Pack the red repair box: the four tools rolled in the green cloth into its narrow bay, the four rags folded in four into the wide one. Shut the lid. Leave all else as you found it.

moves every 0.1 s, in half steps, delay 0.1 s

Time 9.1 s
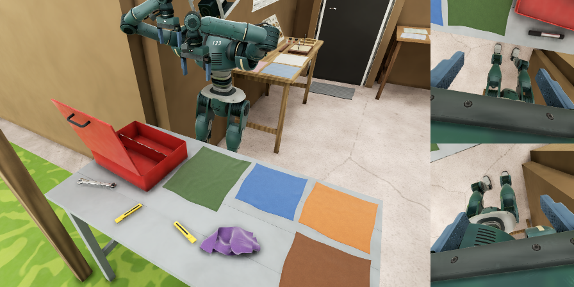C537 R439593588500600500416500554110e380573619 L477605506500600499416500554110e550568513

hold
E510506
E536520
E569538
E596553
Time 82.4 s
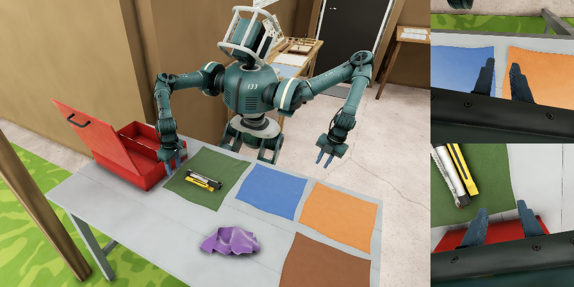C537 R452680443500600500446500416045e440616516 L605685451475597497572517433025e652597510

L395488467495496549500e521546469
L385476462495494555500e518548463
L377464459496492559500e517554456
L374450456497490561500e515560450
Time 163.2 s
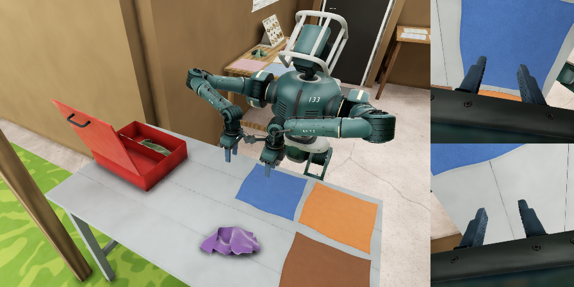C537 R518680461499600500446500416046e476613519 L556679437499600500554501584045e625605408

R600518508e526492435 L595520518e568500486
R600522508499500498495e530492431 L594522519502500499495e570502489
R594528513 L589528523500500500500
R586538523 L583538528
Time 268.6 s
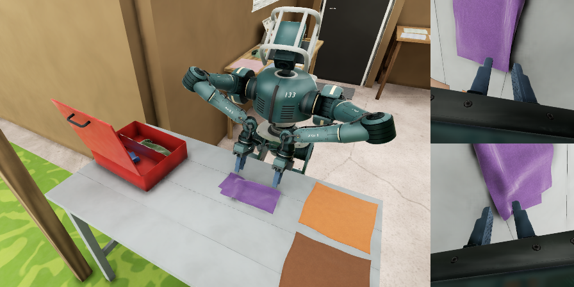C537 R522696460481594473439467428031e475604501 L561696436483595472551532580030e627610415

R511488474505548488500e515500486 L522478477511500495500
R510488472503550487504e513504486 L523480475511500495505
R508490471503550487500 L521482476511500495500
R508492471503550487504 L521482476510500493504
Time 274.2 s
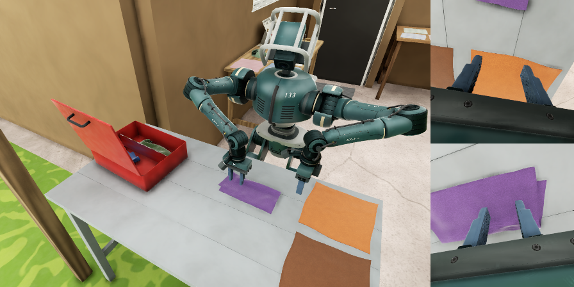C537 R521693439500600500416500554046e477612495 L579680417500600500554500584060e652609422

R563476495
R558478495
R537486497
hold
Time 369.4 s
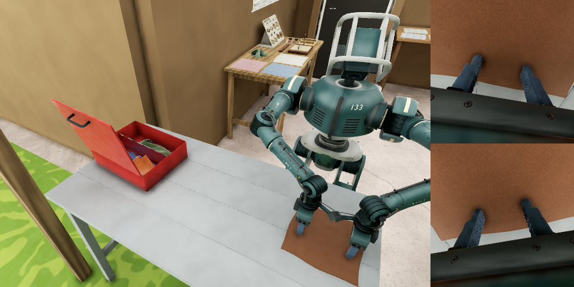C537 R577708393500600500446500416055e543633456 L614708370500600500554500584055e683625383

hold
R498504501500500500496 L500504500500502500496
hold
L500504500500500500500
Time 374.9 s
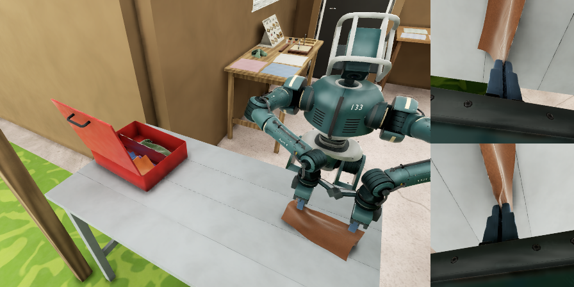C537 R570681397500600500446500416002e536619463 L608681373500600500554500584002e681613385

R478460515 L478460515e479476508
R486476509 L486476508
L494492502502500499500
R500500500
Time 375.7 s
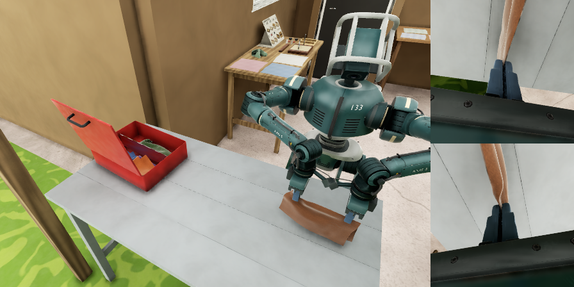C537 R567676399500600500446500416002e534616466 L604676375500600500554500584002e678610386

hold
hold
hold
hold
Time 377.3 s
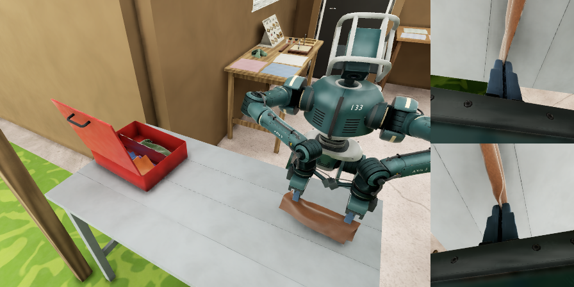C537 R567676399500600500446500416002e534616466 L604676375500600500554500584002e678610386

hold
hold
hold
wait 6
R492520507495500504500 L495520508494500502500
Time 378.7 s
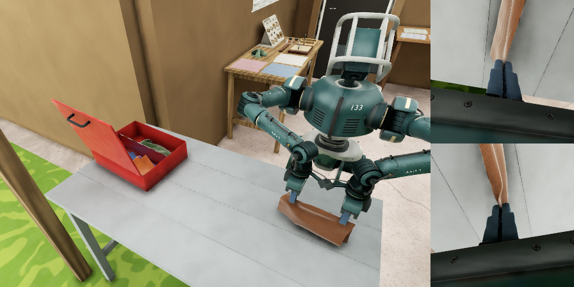C537 R566683403496600494446493416002e529618470 L603683379496600494554507584002e679612385

R519538533488500509500e490496512 L521536533488500509500e523498500
R520536535486500509500 L521534533486500509500
R519534533486500509500 L523534532486500508500
R519534533486500509500 L523536532486500508500
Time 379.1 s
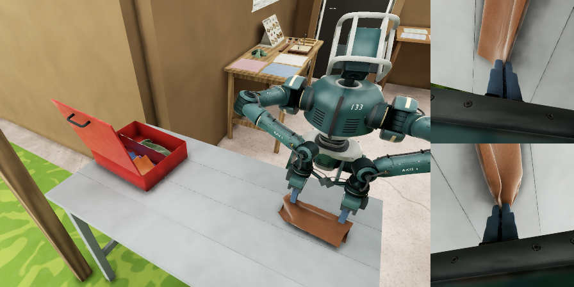C537 R570691410490598484447481417002e527618472 L608691386490598484553519583002e684612385

R519536533486500509500 L523536532486500508500
R519536533486500509500 L523536532486500509500
R519534533486500509500 L522534530486498508500
R519530533485500510500 L522530530484498508500
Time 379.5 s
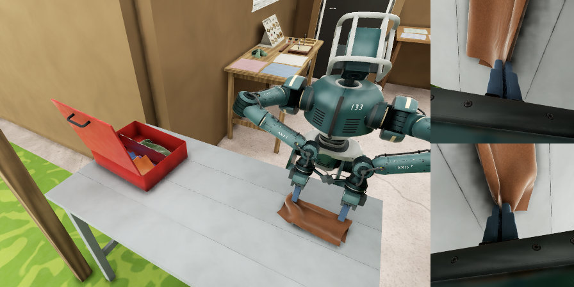C537 R575699417483595474449469420002e527620472 L612699393483595474551531580002e685615384

R516526530485500510500 L520526529484500508500
R517524528485500512500 L521524526484500508500
R516520526485500512510e519508478 L520522524484500508510
R509512518490500508507 L513512517490500506507
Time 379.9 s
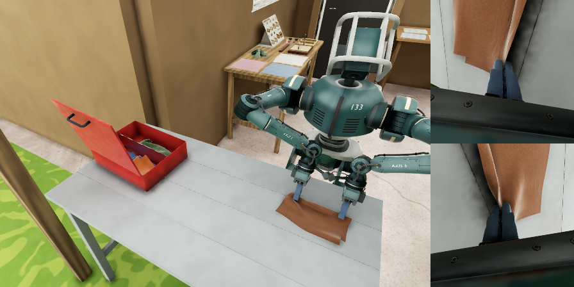C537 R579704424477590463452456424002e529622468 L616704400477590463549543576002e684620383

R503502507496500501514 L505502507497500503514
R501498504 L501498502
R503494503502500499508 L501494504501500497510
R505482509509500496500 L505482509506500493500
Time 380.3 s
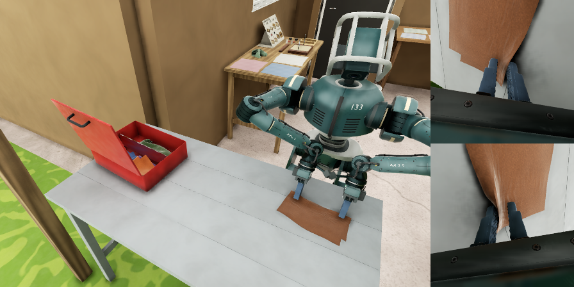C537 R580705426475588460452453425022e530622468 L617705402475589461548547575022e684621383

R509468514515502490504 L509470514515500490504e512464508
R511464513518508487500 L513462512519500488500
R511466506518514485504 L514462508519500488503
R512474491511528485500 L515468494517500489500
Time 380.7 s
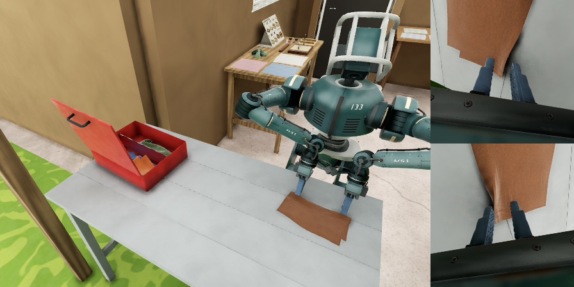C537 R582698428481594471446465423030e528618470 L620698404481594470551535579029e689613385

R509482479508542486505 L516476481514500492503
R509488473506550487500 L516480475510500494500
R508490471502550489504e519500482 L517482472509500495503
R508490471501550491500 L515484473509500495500
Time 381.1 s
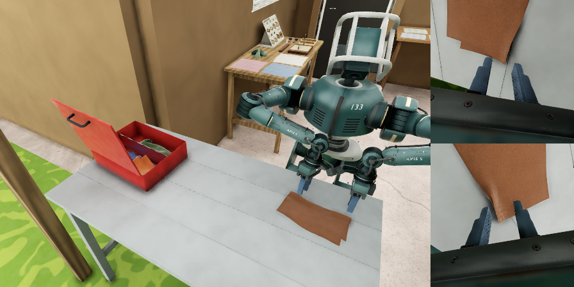C537 R584695424483597482422476442039e531619468 L623693400487597480552524582035e697612387

R510490470503550490504 L517484472509500495503
R510490470502548489500 L517484472509500495500
R508490471502550489504 L517482472509500495503
R508490471502550489500 L515484473507500495500
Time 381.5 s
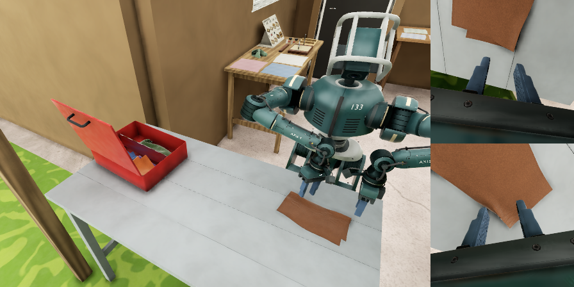C537 R586692417486598489405483474047e534620464 L627689394491599487553516583041e703612389

R510490470502550489505 L515484471507500495503
R510490470502550489500e517502487 L517482472509500495500e514494508
R510490470502550489504e517500487 L517482472509500495503
R510490470501548491500 L517484472508500493500
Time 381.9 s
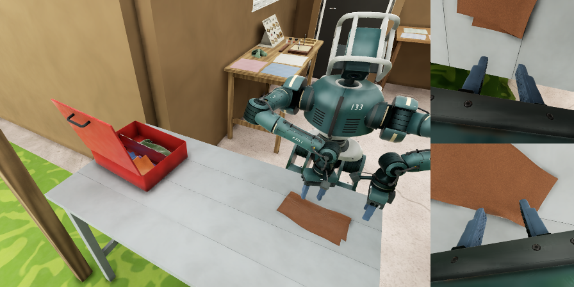C537 R588690411491600496401492512056e538621461 L630686388495600493554509584047e706611390

R509490469501548491504 L515484473509500495503
R509490469502548489500 L515484473509500495500
R510490470502548489500 L516484475507500495500
R506496483502530493500 L509490484
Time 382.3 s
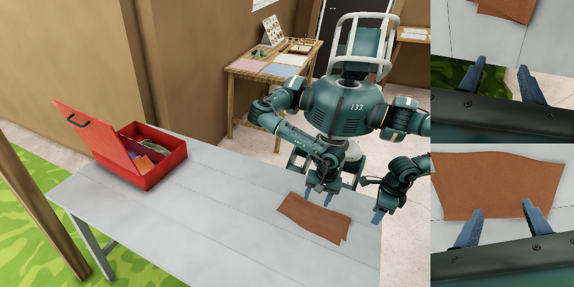C537 R590688404498600500411499547060e541623459 L634682382499600499554501584050e708612391

R502500495
hold
L500500500
L497502499500502500500
R493500505 L482518498500510500500
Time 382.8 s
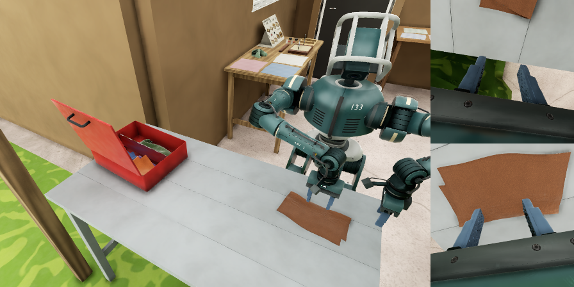C537 R590688403500600500416500554060e541623458 L635681381500600500554500584050e708612391

R488500507 L464534497500520500500
R486500508 L455542496499526498500
R488500509 L455544496500526500500
R488500509 L456544498500524500500
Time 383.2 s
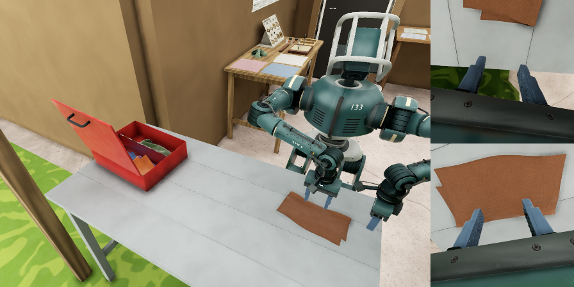C537 R588688404500600500416500554060e539623460 L627688380501600500566500575050e698614387

R486500509 L455542496500524500503e450510487
R486500509 L455542496501526502500e449510490
R486500509 L456542498501526502500
R488500509e489492511 L458542497498524501500
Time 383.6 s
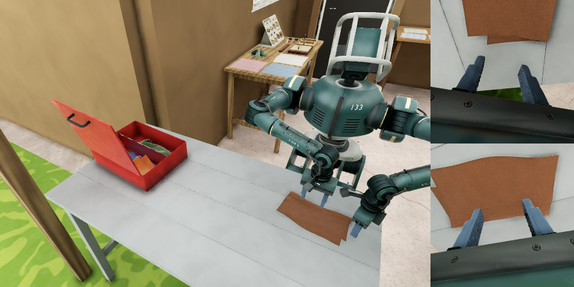C537 R585688406500600500416500554060e536623462 L618698379500600501579499561053e686617384

R490500508 L463538497498522501500
L478528498
R499500503 L493518498500504500500
L499512498
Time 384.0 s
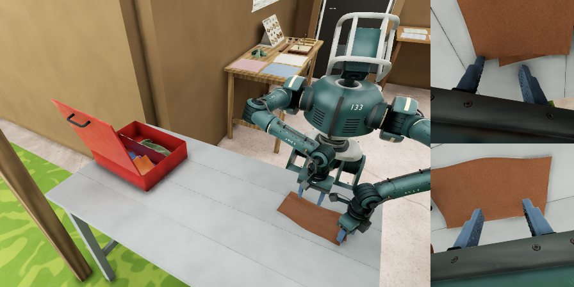C537 R584688408500600500416500554060e535622463 L612705379500600500586500551053e680621383

R500500500 L500512500
L500512500
L500510500
R500500500 L500506500
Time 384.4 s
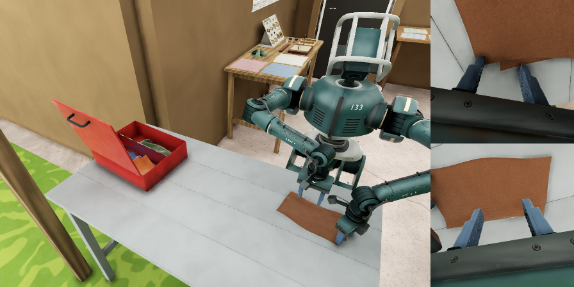C537 R584688408500600500416500554060e535622463 L612708379501600500586499551053e679622383

L500504500500500500497
hold
hold
hold
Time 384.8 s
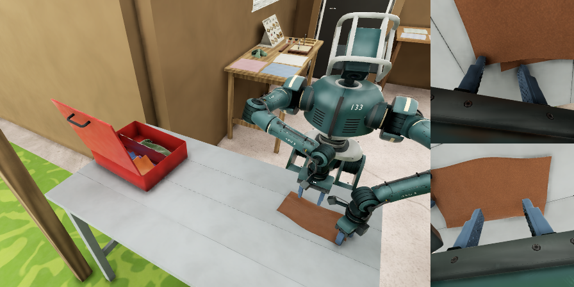C537 R584688408500600500416500554060e535622463 L612708379500600500586500551050e679622383

hold
L503504501500500500497
L505504502500500500490
L508504503
L508504503500500500497
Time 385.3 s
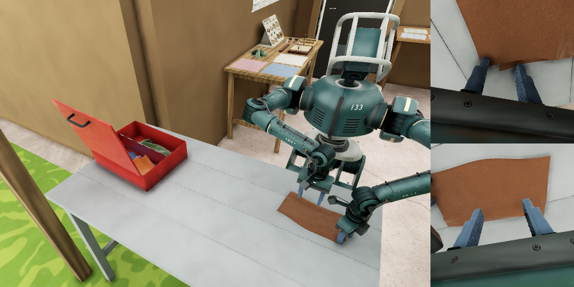C537 R584688408500600500416500554060e535622463 L612708379500600500586500551040e680622383

L508504503
L505504502500500500494
L506504504
L506504504500500500496
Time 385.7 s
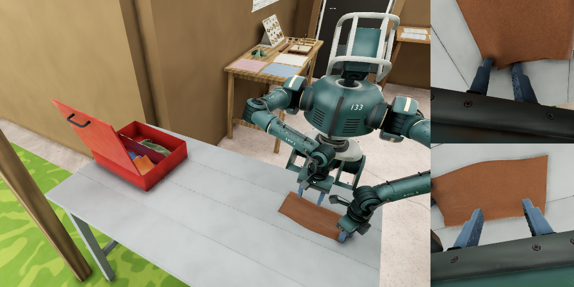C537 R584688408500600500416500554060e535622463 L613708380500600500586500551031e681622383

L508504503
L507504502
hold
L503500501
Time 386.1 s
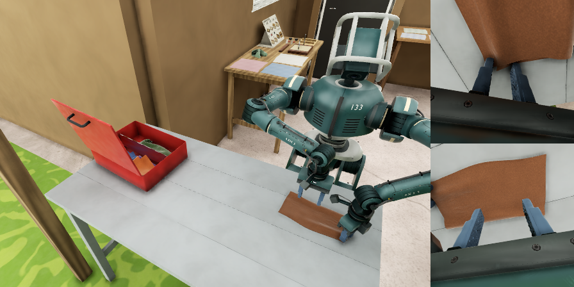C537 R584688408500600500416500554060e535622463 L614708380500600500586500551027e682622383

L503486501
L504468500500498500503
L512452498500490500500
L524448495499482498503e529470508
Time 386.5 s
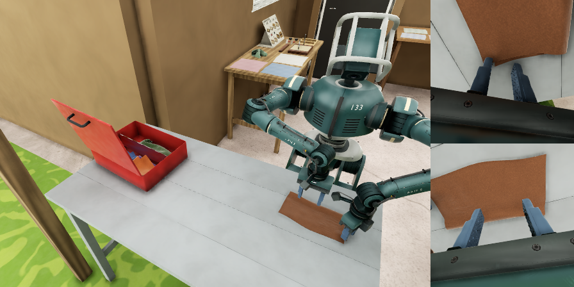C537 R584688408500600500416500554060e535622463 L615702380500600500585500553030e685619384

L536446493500474500500e538470511
L544448492502468499503e550474513
L546450491502466499500
L546450491500466500504
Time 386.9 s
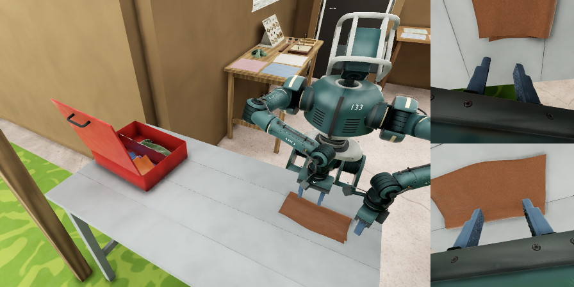C537 R584688408500600500416500554060e535622463 L624691378500600500571500570036e695614386

L546450491500466500500
L542454492502468499500
L526472494501480497500
L507490497
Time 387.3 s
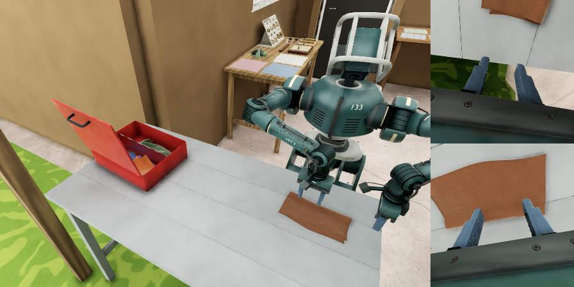C537 R584688408500600500416500554060e535622463 L632681377500600500554500584040e705612390

L500500500
hold
R502504499
R511522496
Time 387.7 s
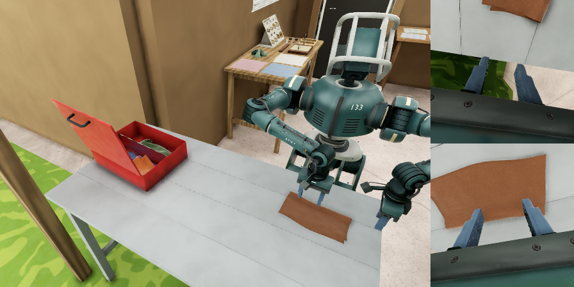C537 R584688408500600500416500554060e535622463 L632681377501600500554499584040e704611389

R521544494
R525556493
R525556493
R523554493
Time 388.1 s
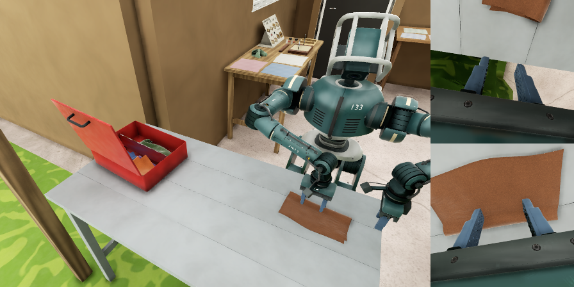C537 R589699406500600501416500554060e538629459 L632681377501600500554499584040e704611389

R521550494
R513536495
R506520498
R500512500
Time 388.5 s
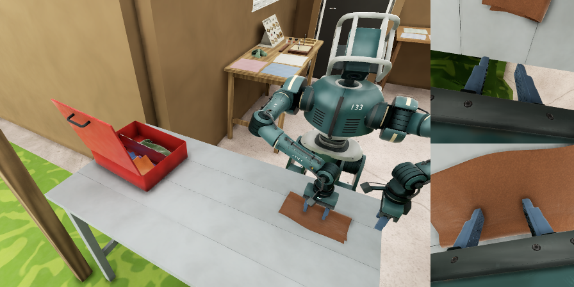C537 R592706405500600500416500554060e541633457 L632681377501600500554499584040e704611389

R500512500e502498499
hold
hold
hold
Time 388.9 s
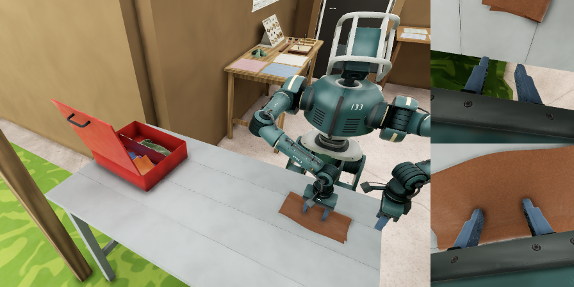C537 R592708405500600500416500554060e541633457 L632681377501600500554499584040e704611389

hold
R500502500500500500495
hold
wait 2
R500504500500500500496
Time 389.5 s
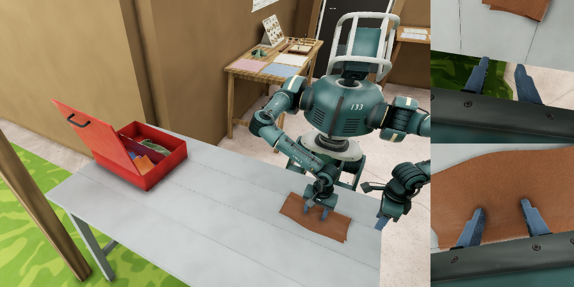C537 R592708405500600500416500554055e541633457 L632681377501600500554499584040e704611389

hold
hold
hold
R498502501500500500496
hold
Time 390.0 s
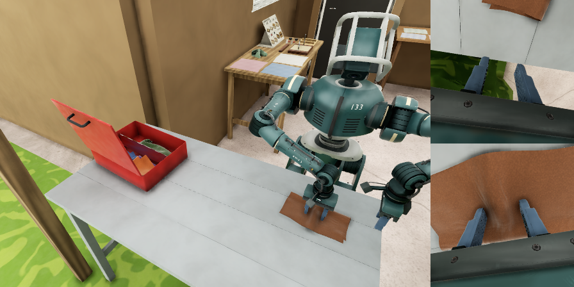C537 R592708405500600500416500554048e541633457 L632681377501600500554499584040e704611389

hold
hold
R500504500500500500496
hold
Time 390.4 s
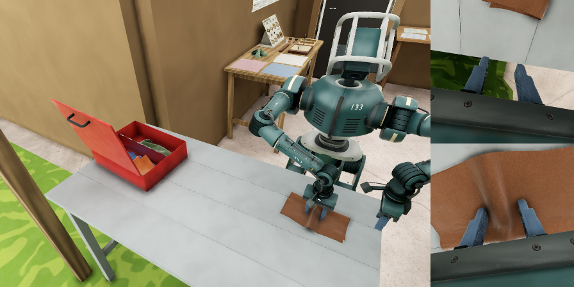C537 R591708405500600500416500554044e541633457 L632681377501600500554499584040e704611389

hold
hold
R501502502500500500495
hold
hold
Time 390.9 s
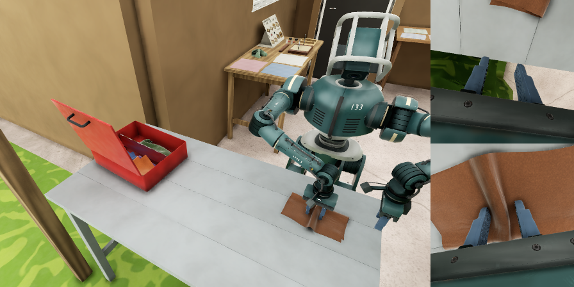C537 R592708405500600500416500554039e541633457 L632681377501600500554499584040e704611389

hold
R500504500502500499492
hold
R500502500500500500500
hold
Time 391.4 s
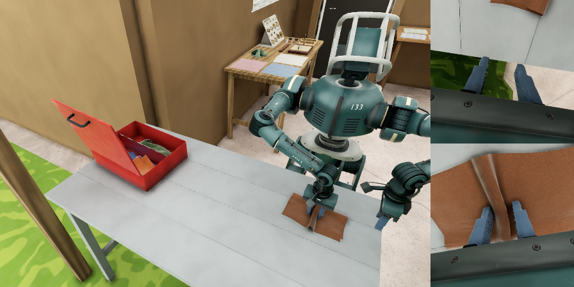C537 R592708405500600500416500554031e541633457 L632681377501600500554499584040e704611389

R499504503500500500493
hold
R500502500
hold
R500504500500500500492
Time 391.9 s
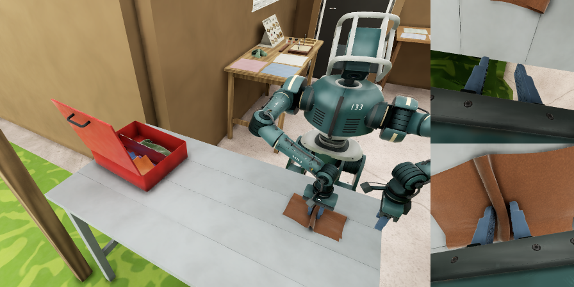C537 R592708405500600500416500554024e541633457 L632681377501600500554499584040e704611389

hold
hold
hold
R501502502500500500492
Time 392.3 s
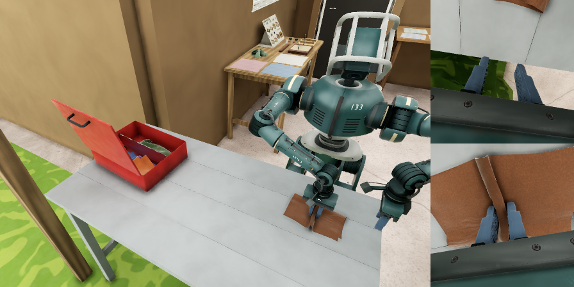C537 R592708405500600500416500554016e541633457 L632681377501600500554499584040e704611389

R501502502500500500492
R498504501502500499494
R498504501502500499494
hold
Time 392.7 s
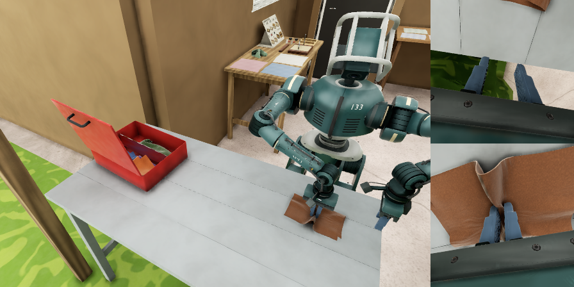C537 R592707405501600500416501554008e541633457 L632681377501600500554499584040e704611389

R499504503501500502500
hold
hold
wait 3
R498482501500500500490
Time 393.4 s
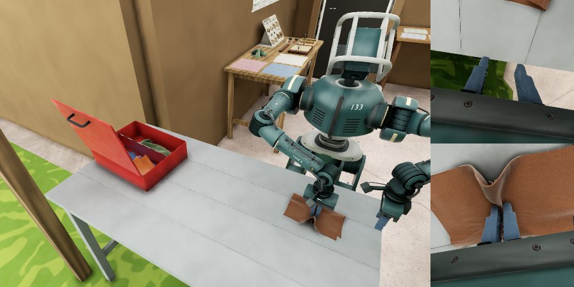C537 R592707405500600500416500554005e541633457 L632681377501600500554499584040e704611389

R498460501500502500500
R498446501
R498442501500502500500
R496444501500502500500
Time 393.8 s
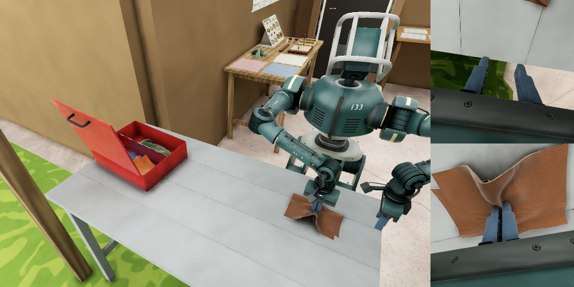C537 R591699405500600500416500555003e540628458 L632681377501600500554499584040e704611389

R494446500
R485446501502502499500e492466512
R476442505
R460442507500502500500
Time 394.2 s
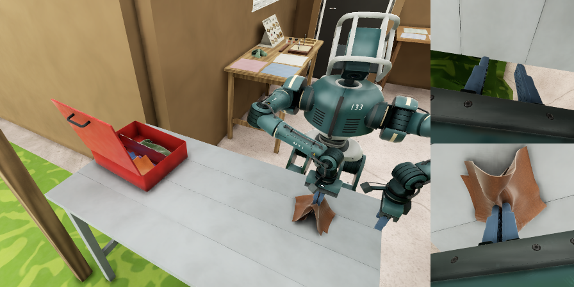C537 R589687405500600500417500556003e538621461 L632682377501600500554499584040e704611389

R446442510
R436442512
R432444513
R432448513
